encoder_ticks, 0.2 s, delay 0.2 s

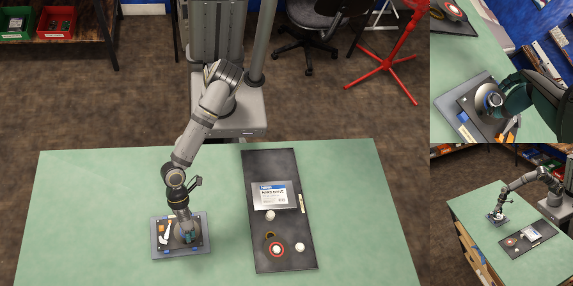R joints -6 34 -35 97 71 39 -86, 563 -122 58, 3 -2 -100, 97 24 3, 46, tips 13 11 104, 17 69 105, 4 69 105. Torso joints 521. Base. Camera 899 -90 1190, -50 5 -87, 5 100 3
1982,2438,1654,3154,2860,2495,1069,46,13,11,104,17,69,105,4,69,105,521,0,0,2048

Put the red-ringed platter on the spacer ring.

2021,2466,1668,3097,2884,2527,1066,49,13,9,104,17,70,105,4,69,105,521,0,0,2048
